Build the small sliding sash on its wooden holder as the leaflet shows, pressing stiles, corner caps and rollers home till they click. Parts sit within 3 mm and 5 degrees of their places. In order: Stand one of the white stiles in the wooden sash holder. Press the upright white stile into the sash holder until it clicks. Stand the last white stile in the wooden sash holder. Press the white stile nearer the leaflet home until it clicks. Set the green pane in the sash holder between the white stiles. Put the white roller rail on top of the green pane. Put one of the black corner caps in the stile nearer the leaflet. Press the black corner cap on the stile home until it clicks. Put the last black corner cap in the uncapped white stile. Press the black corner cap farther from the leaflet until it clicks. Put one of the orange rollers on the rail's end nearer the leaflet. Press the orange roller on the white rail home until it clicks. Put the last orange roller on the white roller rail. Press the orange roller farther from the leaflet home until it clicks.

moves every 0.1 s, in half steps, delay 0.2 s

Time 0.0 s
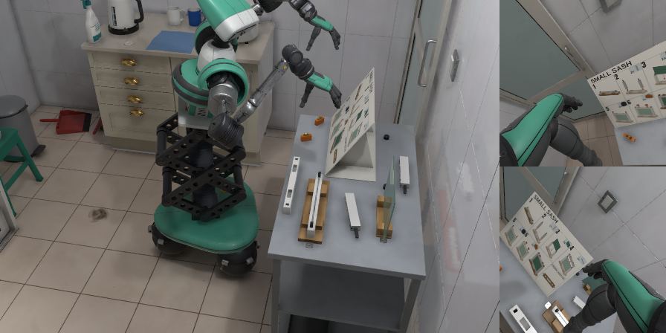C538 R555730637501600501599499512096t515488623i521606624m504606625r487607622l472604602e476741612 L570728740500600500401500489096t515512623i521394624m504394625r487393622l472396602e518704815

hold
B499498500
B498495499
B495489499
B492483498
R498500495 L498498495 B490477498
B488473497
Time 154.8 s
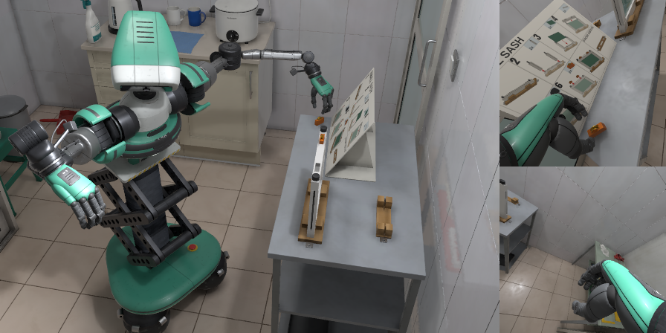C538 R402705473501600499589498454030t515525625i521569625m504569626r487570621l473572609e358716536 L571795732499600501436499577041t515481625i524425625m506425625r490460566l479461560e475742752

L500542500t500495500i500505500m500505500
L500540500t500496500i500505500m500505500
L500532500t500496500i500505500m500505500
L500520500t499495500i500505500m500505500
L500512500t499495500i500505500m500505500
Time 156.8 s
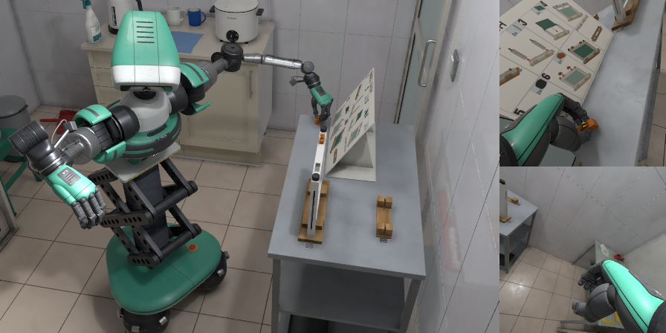C538 R402705473501600499589498454030t515525625i521569625m504569626r487570621l473572609e358716536 L571805732499600500436500577009t515465624i523441625m506441625r491460559l479460554e476743751

L491402456
L487408441r500499499l500499499
L485416432
L483422426
L483426422r500499499
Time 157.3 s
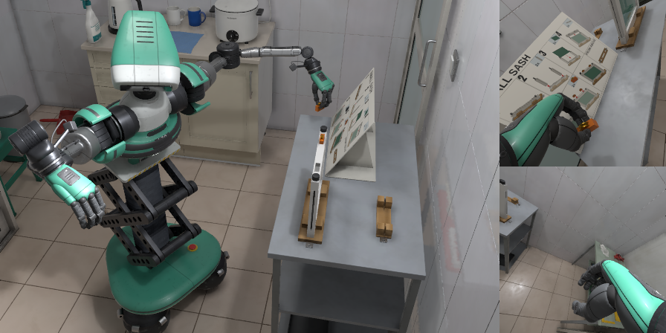C538 R402705473501600499589498454030t515525625i521569625m504569626r487570621l473572609e358716536 L569781721500600500436500577009t515465624i523441625m506441625r490458557l478459552e474740753

L480430418
L477434415
L478438413e527502484
L476440412497498501500
L476442412497496501500
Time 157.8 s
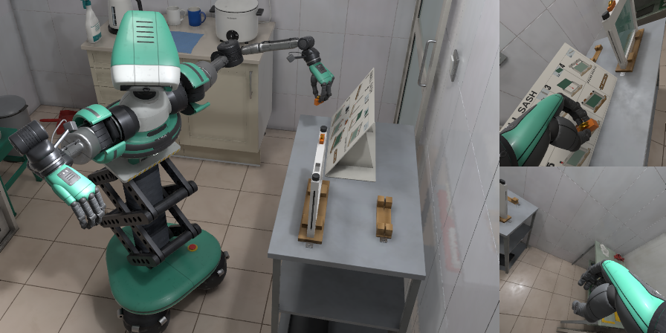C538 R402705473501600499589498454030t515525625i521569625m504569626r487570621l473572609e358716536 L565764702500600500436500577009t515465624i523441625m506441625r490458556l478458551e477738751

L475446410500492500500
L475450410500490500500
L475452410499486502500
L476456408499484502500
L475458405499482502500
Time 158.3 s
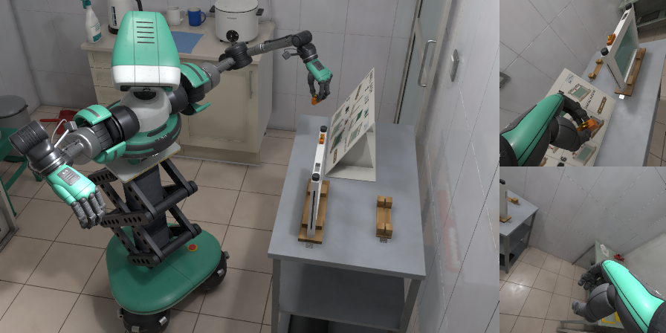C538 R402705473501600499589498454030t515525625i521569625m504569626r487570621l473572609e358716536 L559749678500600500432500573009t515465624i523441625m506441625r490458556l478458551e486738745

L476460403498482504500
L476464403498480504500e555490433
L478468402499478502500e551482426
L479472401499478502500
L480476399499478502500
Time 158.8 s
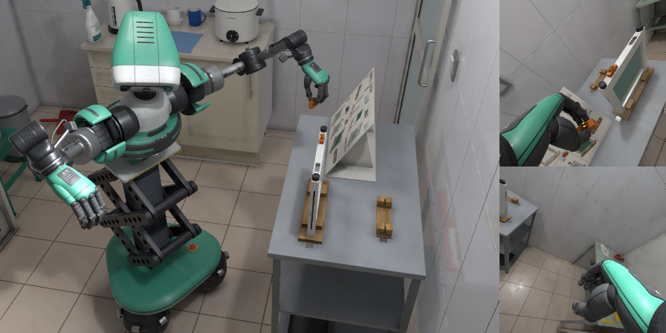C538 R402705473501600499589498454030t515525625i521569625m504569626r487570621l473572609e358716536 L552737651497600499419499559009t515465624i523441625m506441625r490458556l478458551e503736726

L482480395499478502500
L484484394499480502500
L487490393500484500500
L487496393501486498500
L489502392502488496500
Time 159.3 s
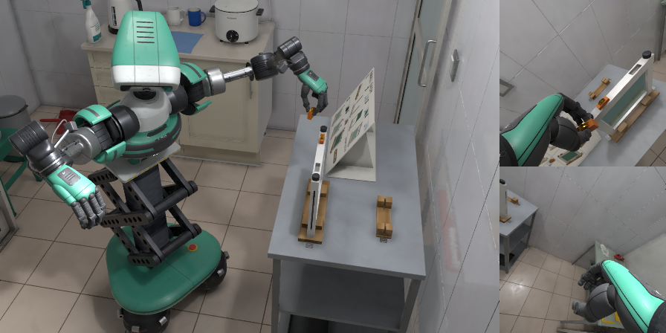C538 R402705473501600499589498454030t515525625i521569625m504569626r487570621l473572609e358716536 L548732623496600498409497542009t515465624i523441625m506441625r490458556l478458551e512730700

L494508392500490496500e497478409
L498514394501492494500
L501518395501492494500
L504524399500490496500
L507528407500490496500
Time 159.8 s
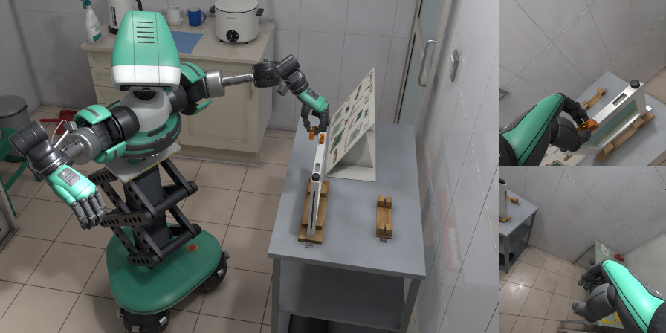C538 R402705473501600499589498454030t515525625i521569625m504569626r487570621l473572609e358716536 L547733594499600499406500533009t515465624i523441625m506441625r490458556l478458551e511726675

L507528426500490496500
L507524446499492497500
L506516472
hold
hold
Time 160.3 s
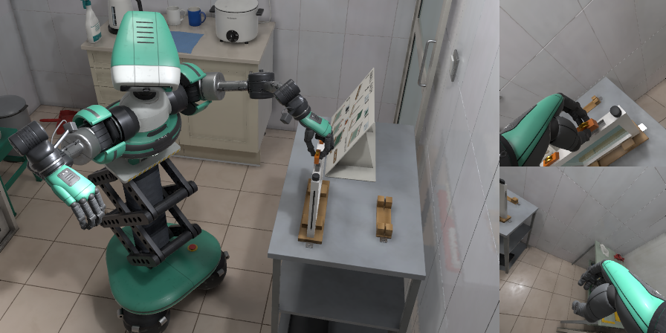C538 R402705473501600499589498454030t515525625i521569625m504569626r487570621l473572609e358716536 L548740575502600500403502525009t515465624i523441625m506441625r490458556l478458551e507725659

hold
hold
hold
L500500500500498500500
L497506501498496499500
L497510501496496500500
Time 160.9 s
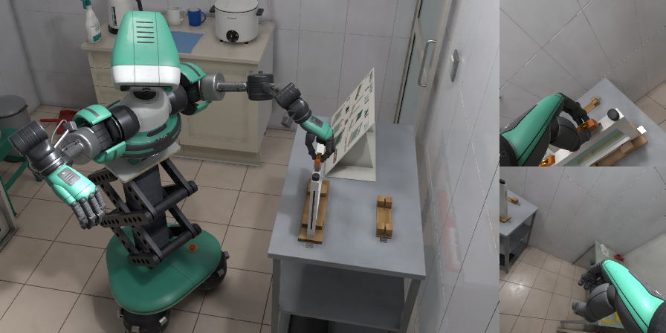C538 R402705473501600499589498454030t515525625i521569625m504569626r487570621l473572609e358716536 L549740574502600499403502525009t515465624i523441625m506441625r490458556l478458551e506725658

L498510499496494500500
L498510499496494498500
L498512499
L500512500
L500510500
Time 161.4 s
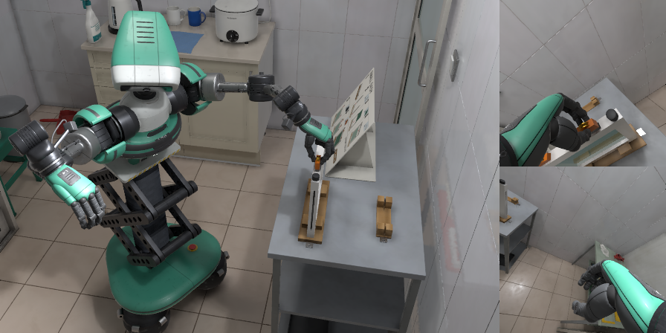C538 R402705473501600499589498454030t515525625i521569625m504569626r487570621l473572609e358716536 L548743573503600496402504521009t515465624i523441625m506441625r490458556l478458551e507728659

L499510502t500485496i499510497m500508497
L499510502
L500510500
L500508500
hold
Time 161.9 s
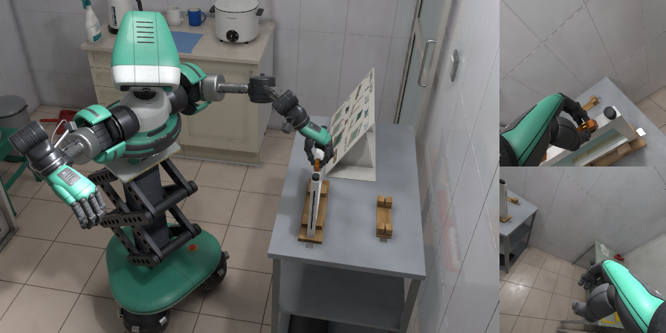C538 R402705473501600499589498454030t515525625i521569625m504569626r487570621l473572609e358716536 L548746573503600496402504521009t514466625i524442626m506441625r490458556l478458551e508729659

hold
R500500500 L500504500t501489496i499507497m500505497
Lt500497499i500502499m500502499
L500504500t500501500i500499500m500499500
Lt500502500i500499500m500499500
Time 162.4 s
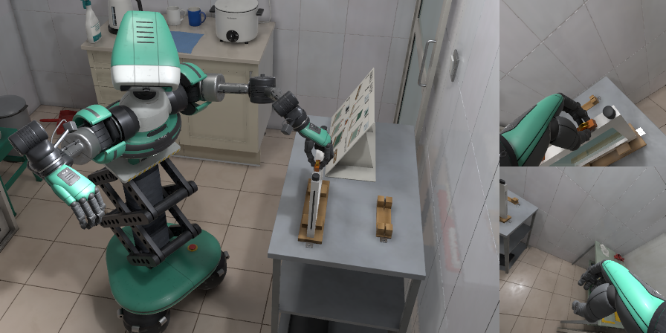C538 R402705473501600499589498454030t515525625i521569625m504569626r487570621l473572609e358716536 L548747573503600496402504521009t514465624i524442626m506441625r490458556l478458551e508729659

L500498500t500502500i500498500m500498500
L500488500t500502500i500498500m500497500
L500466500503500503500t500505500i499495500m500495500r500501502l500501501e489472486
L499452502506500505500t500503500m500497500r500501504
L497462501505500504500l501502505
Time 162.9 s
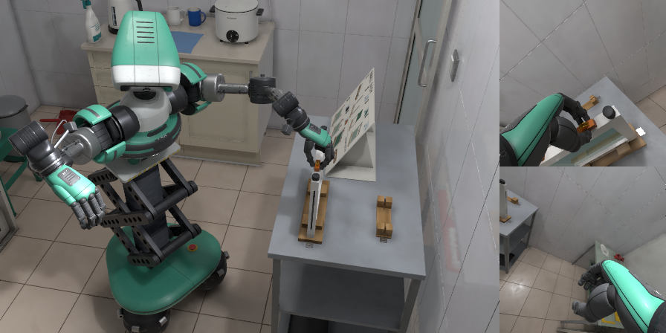C538 R402705473501600499589498454030t515525625i521569625m504569626r487570621l473572609e358716536 L549746573503600497402503521016t514469624i524438626m506438625r490458556l478458551e507727658

Lt501500500r500501506l500501504
Lr500501505
Li500501500r500501505l500500502
Lr500500502
Lr500500502l501500502
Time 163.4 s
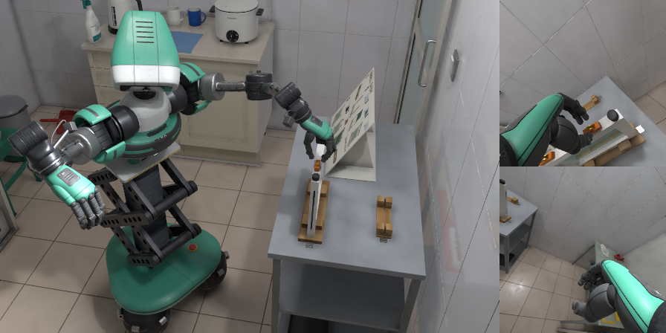C538 R402705473501600499589498454030t515525625i521569625m504569626r487570621l473572609e358716536 L548740573500600499402500521021t515471624i524435626m506435625r490460563l478460556e505724656

Lt500495500i500506500m500505500l501501503
L500502500
Lt500495500i500506500m500505500l500500501
L500502500t500495500i500506500m500505500
L499502502t500495500i500506500m500505500
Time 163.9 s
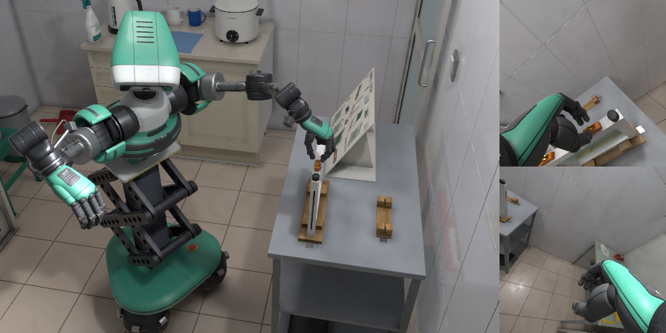C538 R402705473501600499589498454030t515525625i521569625m504569626r487570621l473572609e358716536 L548740573500600499402500521014t515468625i524440626m506439625r490460566l479461560e505724656

L499502502t500495500i500506500m500505500
L500502500t500495500i500505500m500505500
L500502500t500495500m500505500
L500504500t500496499i499503499m500502499r500500499
L499508502t501491497i499505498m499504498r500500498l500500498
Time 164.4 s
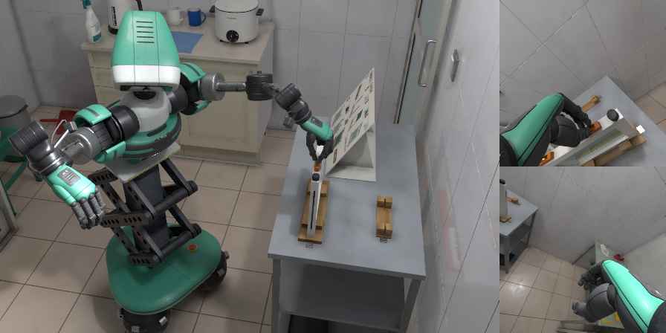C538 R402705473501600499589498454030t515525625i521569625m504569626r487570621l473572609e358716536 L548741573500600499402500521000t515461625i524448626m506446625r490460566l479461559e505725656

L499510502r500500497l501500497
L500510500t500496499i499502499m500502500r500500497
L500512500t500494498i499503499m500503499r500500497l500500498
L500516500t501488495i498506497m500505497r500500497l500500498
L501522498502500501500t501487495i498509497r500500497l500500498
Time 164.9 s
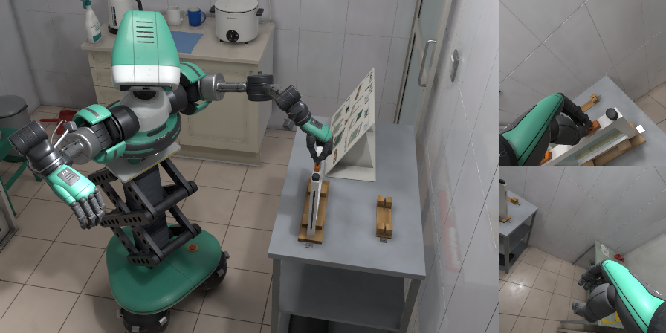C538 R402705473502600499589498454030t515525625i521569625m504569626r487570621l473572609e358716536 L548742573500600499402500521000t515458624i524449626m506450625r490460563l479461557e506726657

L501526498t501494498i499506498m500502499r500499498l500499498
L501530498t501494498
L503534499l500499500
L503538497
L502540496
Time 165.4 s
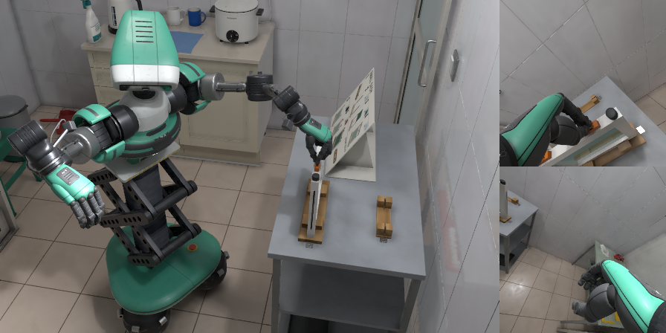C538 R401704474502600499589498454030t515525625i521569625m504569626r487570621l473572609e358716536 L548743574501600498402501520000t515457624i524451625m506450624r490459560l479460554e506726657

hold
Lt501493498r499500501l500500501
R506502496 L506504496500500500500
R506502496 L503504497503500503500
hold
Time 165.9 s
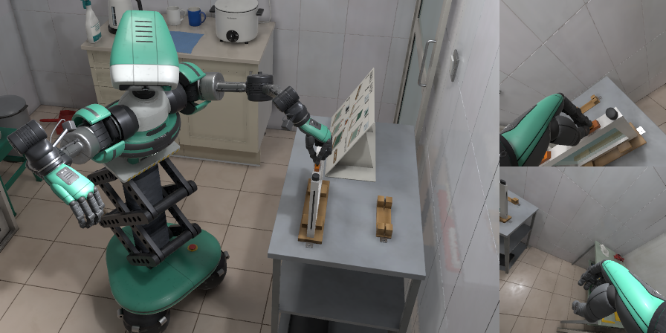C538 R401704474502600499589498454030t515525625i521569625m504569626r487570621l473572609e358716536 L548743574502600498402502520000t515458624i524451625m506450623r490459560l478459554e506727657

L500508500502500501500t501493498i499500500
Lt501492498
Lt501491497i499504499m500503499
Lt501493498i499504499m500502499
L500498500501500503500t501497499i500501500m500499500r500500501l501501501
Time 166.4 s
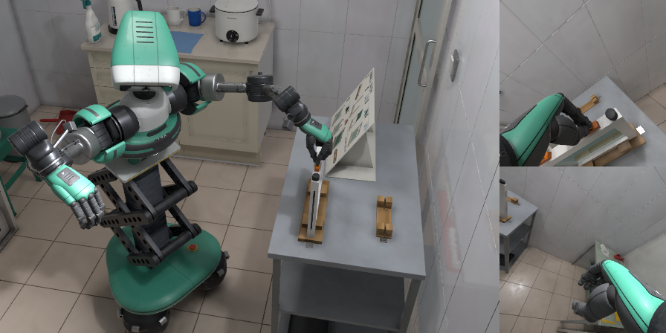C538 R402705473502600499589498454030t515525625i521569625m504569626r487570621l473572609e358716536 L548743573501600499402501520000t514458624i524451625m506450624r490459561l478459555e506726657

L500484500t501509500i501490501m500488501r500500502l500500501
L490460508499500502500t500522501i501478502m501478501r501501503l500500502
L470438522497502503500t500524500i500479500m500477500r501501503l500500502
L451434535497502503500i499481499m500485500r500500502
L441442544r500500502l501501502
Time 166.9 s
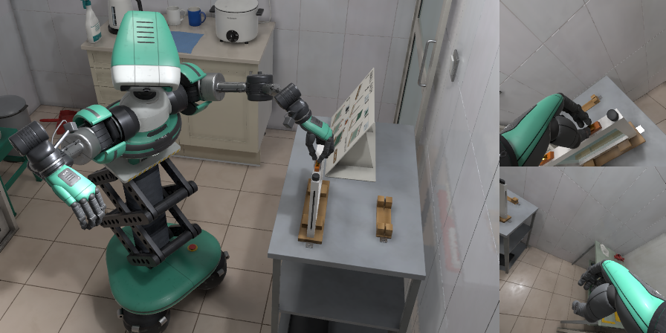C538 R402705473501600499589498454030t515525625i521569625m504569626r487570621l473572609e358716536 L548739574500600499402500520012t515467625i525442626m507438625r490460563l478460556e505724656

L446456542503498499500e506478531
L457466533505498498500r500500501e501474522
L473478521e497482512
L489490510e499492506
L498500504502500501500
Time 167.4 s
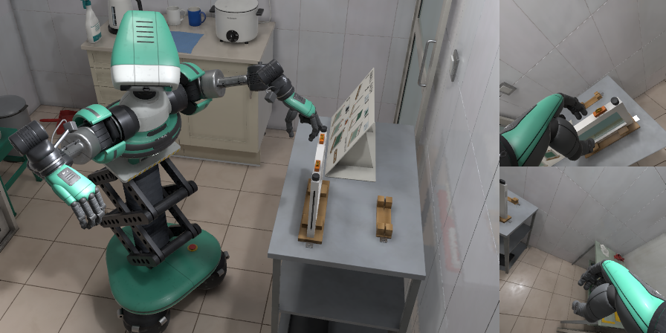C538 R402705473501600499589498454030t515525625i521569625m504569626r487570621l473572609e358716536 L534724584500600499402501520045t515483624i524423625m507423625r490460566l479461559e507718664

hold
hold
hold
hold
hold
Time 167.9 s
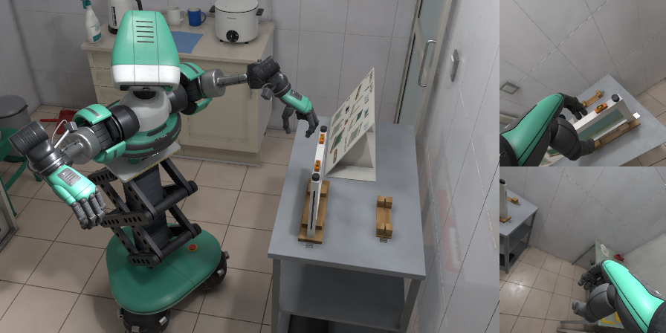C538 R402705473501600499589498454030t515525625i521569625m504569626r487570621l473572609e358716536 L533724584500600500402500520045t515483624i524423625m507423625r490460566l479461559e506718664

R500500500
hold
hold
hold
hold
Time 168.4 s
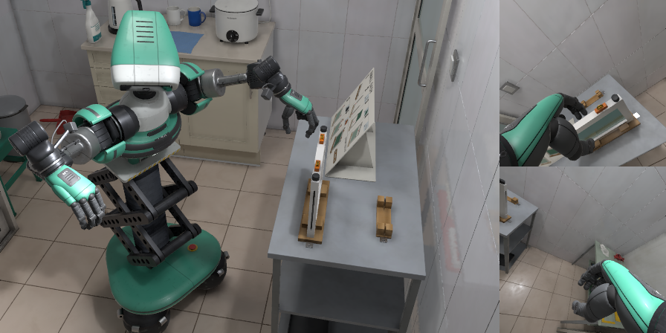C538 R402705473501600499589498454030t515525625i521569625m504569626r487570621l473572609e358716536 L533724584500600500402500520045t515483624i524423625m507423625r490460566l479461559e506718664

done
